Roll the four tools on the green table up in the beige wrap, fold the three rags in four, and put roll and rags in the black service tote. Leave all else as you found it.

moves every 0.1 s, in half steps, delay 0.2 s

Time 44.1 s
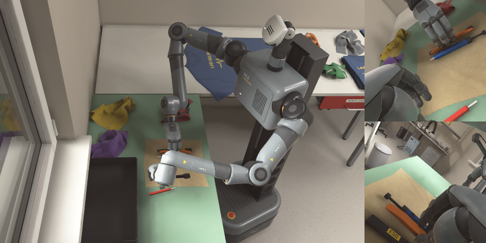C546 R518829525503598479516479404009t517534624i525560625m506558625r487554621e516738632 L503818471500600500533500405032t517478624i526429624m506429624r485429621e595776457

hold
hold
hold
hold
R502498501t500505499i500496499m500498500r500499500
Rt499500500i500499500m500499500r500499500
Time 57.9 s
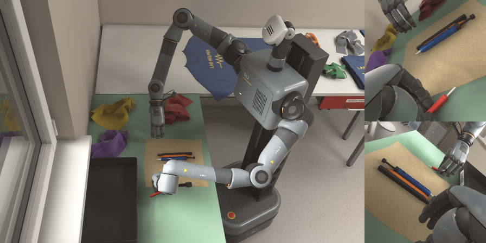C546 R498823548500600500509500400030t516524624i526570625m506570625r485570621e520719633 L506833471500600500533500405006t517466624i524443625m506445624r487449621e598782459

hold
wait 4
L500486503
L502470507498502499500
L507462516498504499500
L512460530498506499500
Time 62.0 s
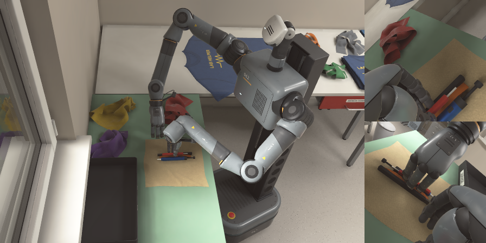C546 R498823548500600500509500400030t516524624i526570625m506570625r485570621e520719633 L519828521500598483497483402006t517466624i524443625m506445624r487449621e594787468

Lt500501500i500498500m500498500r500498500
Lt500502500i500497500m500497500r500496500
Lt500502500i500497500m500497500
Lt500504500i501495500m500493500r499493499
Lt500502500r499493499
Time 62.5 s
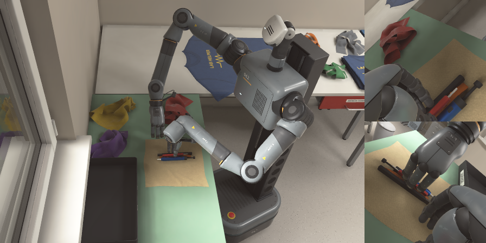C546 R498823548500600500509500400030t516524624i526570625m506570625r485570621e520719633 L519828521500598483498483402011t517469624i525440625m506443625r487446621e594787468

Lr499492500
Lr499494500
L500498500i500499500m500499500r500496500
R501500496 L502486501502498501500t500505500i501494500m500494500r499492500
R500498490 L505474504504496501500
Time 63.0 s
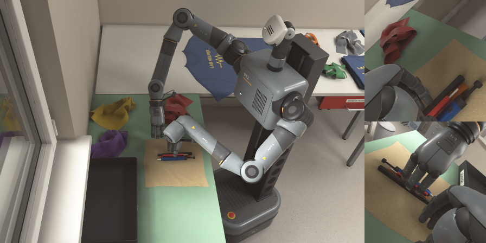C546 R498823548500600500509500400030t516524624i526570625m506570625r485570621e520719633 L519828521500598483498483402019t517471624i525436625m506436625r486437621e594787468

R501498486 L512468510506494499500
R503498484e495508496 L520470516507494501500
R503500487e496512499 L530480527507496501500
R502502491e497508497 L535490536508496499500
R500502490e497504497 L537496540508494499500
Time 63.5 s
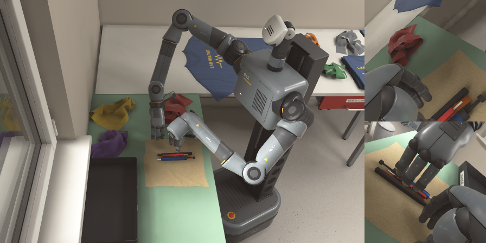C546 R498823545500600500509500400030t516524624i526570625m506570625r485570621e519719632 L523821524500599487502487401029t517476624i526430625m506430625r485429621e596787466

R500500490e497504497 L537498540507494501500
R500500490 L538498539507494501500
R502502491 L540500540508496499500
R501504493 L534512538508496499500
R501504493 L528522536507496501500
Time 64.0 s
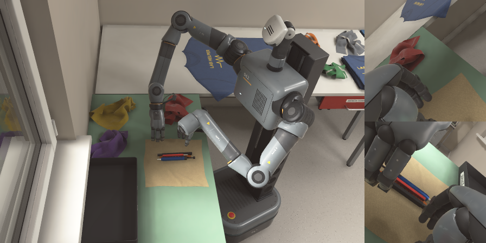C546 R498824543500600500509500400030t516524624i526570625m506570625r485570621e518721631 L532820534500600493506494400030t517476624i526430625m506430625r485429621e602793467

L520524526506498499500
R500502497 L513518516504498501500
L506508508
hold
hold
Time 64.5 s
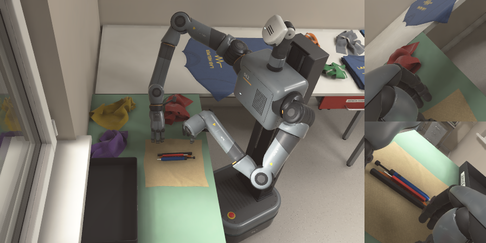C546 R499825541500600500509500400030t516524624i526570625m506570625r485570621e517722629 L538824542500600500510500400030t517476624i526430625m506430625r485429621e607797469

R500506500 L498508499
R501514498 L500516497
R501522498 L501524498501502498500
R500526500 L501528498
R500524500500498500500 L500524500
R500514500 L500516500
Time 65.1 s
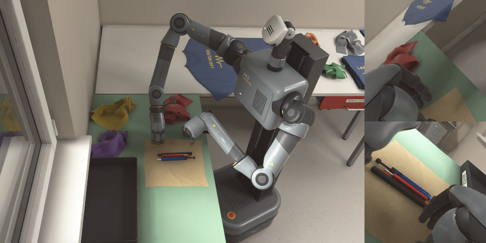C546 R499827541500600500509500400030t516524624i526570625m506570625r485570621e516724629 L539828542500600500509500400030t517476624i526430625m506430625r485429621e609798469

R502506501 L500508500
hold
hold
hold
R500502500
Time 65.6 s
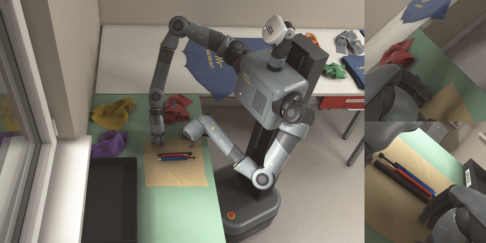C546 R499831541500600500510500400030t516524624i526570625m506570625r485570621e516726628 L539831542500600500509500400030t517476624i526430625m506430625r485429621e610799469

R500504500 L500502500
R500506500 L501506498
R500506500 L501506498
R501504498 L500506500
R501504498
R500504500 L502504501
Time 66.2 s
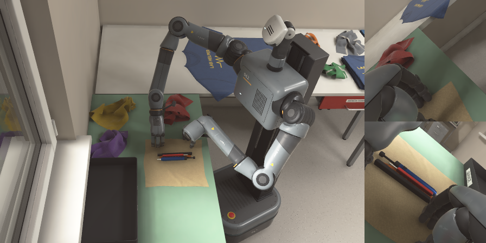C546 R499832541500600500510500400030t516524624i526570625m506570625r485570621e515727628 L539832542500600500509500400030t517476624i526430625m506430625r485429621e610799469

R499506502 L500506500
R499506502 Lt500500499
R499508502t500500499
hold
R500506500t500499499 Li500499500
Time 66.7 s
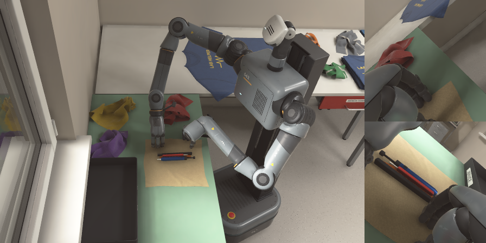C546 R499833541500600500510500400030t516524624i526570625m506570625r485570621e515728628 L539833542500600500509500400030t517477624i526430625m506430625r485429621e610799469

Lm500499500
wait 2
Rt500501501i500497500m500498500r500497500 Lt500498500i500502500m500502500r500502500
Rt500503501i500495500m500495500r500495500 Lt500496500i500504500m500505500r500505500
Rt500504501
Rt500505500i499495500m500495500r500495500 Lt500496500i500504500m500505500r500505500
Rt500506500i500495500m500495500r500495500 Lt500496500i500504500m500505500r500505500
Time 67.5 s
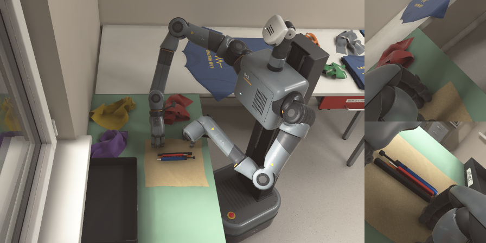C546 R499833541500600500509500400028t517523624i525568625m506568624r486568621e515728628 L539833542500600501509501400027t517476623i525432625m506432624r485431621e610799469

R500508500500500500500t500506500i500495500m500495500r500495500 L500506500i500504500m500505500r500505500
R500506500t500506500i499494500m500495500r500495500 Lt500496500i500504500m500505500r500505500
Rt500507500i499494500m500495500r500495500 Lt500496500i500504500m500505500r500505500
Rt501507500i499494500m500495500r500495500 L500506497t500495500i500504500m500505500r500505500
Rt501507500i499494500m500495500r500495500 Lt500495500i500504500m500505500r500505500
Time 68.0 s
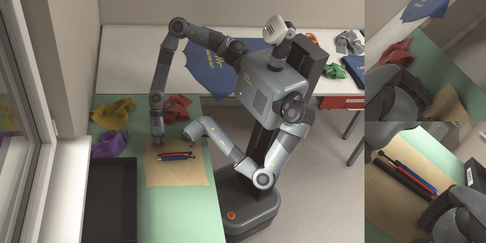C546 R499833541500600500509500400016t516528624i525561625m506561625r486561621e515728627 L539833542500600500509500400017t516472623i525437624m506439625r486438621e610799469

R499504502t500507500i499494500m500495500r500495500 Lt501494500i500504500m500505500r500505500
Rt500507499i499493499m500495500r500495500 Lt501494500i500504500m500505500r500505500
R500506500t500507500m500495500r500495500 L500504500t501493500i500505500m500505500r500505500
Rt500507500m500495500r500495500 Lt500493500i500505500m500505500r500505500
Rt500508499 Lt500492499i500505500m500504500r500505500
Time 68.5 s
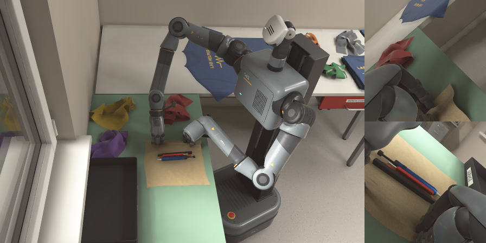C546 R499833541500600500510500400000t517538624i524551625m506553625r487553621e515728628 L539833542500600500509500400006t516468624i524444625m506447625r487446621e610799469

Rt501510497i500495498m500497499 L500506500t500492499i500505499
Rt503519493i499490496m500494497 Lt501491499i500505499
R499504502t504527488i499484493m500492496 Lt501495499i500501500m500502499
Rt505529486i499483492m500492495 Lt502485495i499507498m500505498
R500504500t505528487 Lt503475490i499513495m500507496
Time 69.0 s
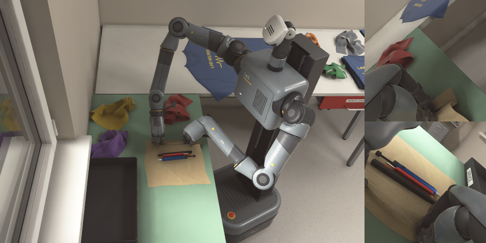C546 R499833541500600500510500400000t515542624i524549625m506549625r487548621e515728628 L539833542500600500509500400000t516462625i524449625m506451625r487453621e610799469

R500506500 Lt504470487i499517493m500509495
L500504500t504471487
hold
L500506500
hold
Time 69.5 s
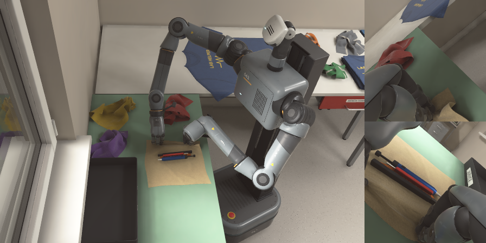C546 R499833541500600500509500400000t515544624i524549625m506549625r487548621e515728628 L539833542500600500509500400000t515458624i524452624m506452625r487453621e610799469

hold
hold
R499506502
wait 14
R500500500 L500502497
R500494497 L500498497
R499484494 L501490496498500499500
R501476493500502500500 L502484494
R502474491 L502482494
R503476490 L501482493
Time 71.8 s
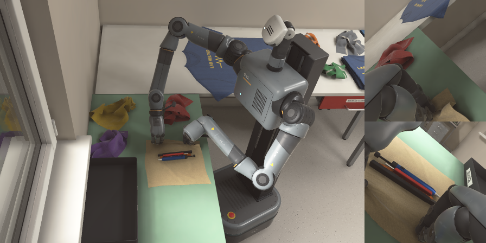C546 R499832540500600500510500400000t515544624i524549625m506549625r487548621e515727627 L539832542500600500509500400000t515457623i524452624m506452625r487453621e610799469

R503478487 L500484490
R500480487t502499500i500502500m500502500r500503500 L500484490
R501480486 L500486490t502500500i500497500m500497499r500496500
R501480483r500503500 L502488488
R502482481t501502499i500499500 L503488487
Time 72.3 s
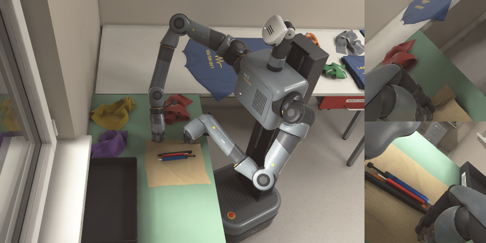C546 R499826538500600500509500400000t515544624i524549625m506549625r487548621e516722626 L539828540500600500509500400000t515457623i524452624m506452625r487453621e610798467

R502486478 L501490486t502492497i500505498m500502499
R503488477i500498499 L501492486t501494498i500504499m500501500
R502488478 L500492487t501497499i500502500
R501490483 L500494490t501498499
R500494490 L501496493t501499499i500502499m500500499
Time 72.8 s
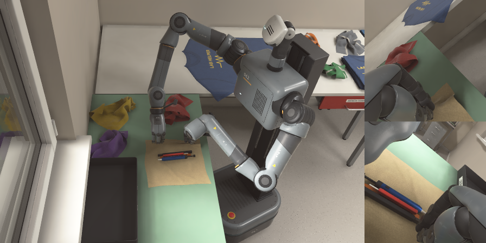C546 R500821532500600500508500400000t516542624i524552625m506551625r487551621e515718622 L539824536500600500509500400000t516457623i524448625m506449625r487449621e610796465

R501496496
Rm500499500 L500498500t501497499
Lm500501500
hold
hold
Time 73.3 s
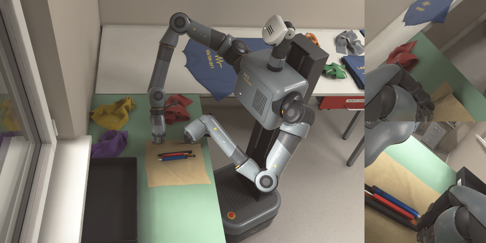C546 R500819529500600500508500400000t516542623i524552625m506551625r487551621e515717620 L539823534500600500509500400000t516458623i524448625m506448624r487449621e611796465

Rt500502499m500500499
Ri500499500 Lt500498499
Li500501500
Rt501503499i500498500m500499500
Ri500498499
R499502502t500498500i500503500m500504501r500505501 L502500501t500502500i500497500m500496500r500496501
R497502503t500483502i501515502m500517502r498518502 L503500503t500516501i501488501m500485501r499485501
R498504506t500471501i503529501m500527501r497528500 L505502504t500527501i502476501m500475502r498476500
R497506510t500470500i503528500m500528500 L505502507t500527500i502476500m500475500r498476499
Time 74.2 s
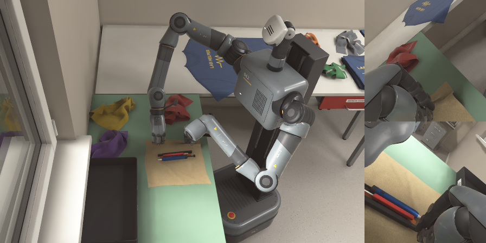C546 R500819529500600500509500400000t516542623i524553625m506551625r487552621e515718620 L539823534500600500509500400000t516458623i524447625m506449624r487448621e611796465

R495506512i502518498m500517498r499512499 L506500508i502483499
R494506511500498500500t500491499m500509499r499508499 L506500508t501508500i501491499
R495506509 L508502506t501502500i500497500
R495506509t501500500 L508502506i500499500r500499500
R495508509 L506502508
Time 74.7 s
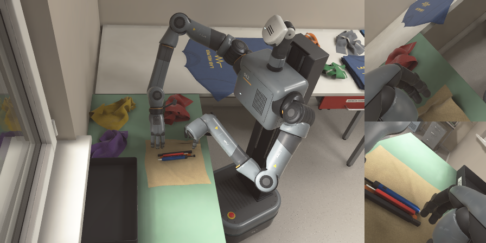C546 R499821532500600500509500400056t516510624i527583625m506582625r484580622e515719622 L541823536500600500509500400050t516487623i527420625m506420625r485421621e611796465

R495508509i500499500 L506502508t500499500i500501499
R496508507 L505504507
R496510505 L505506504
R496512505 L505508504
R499512504 L505508504
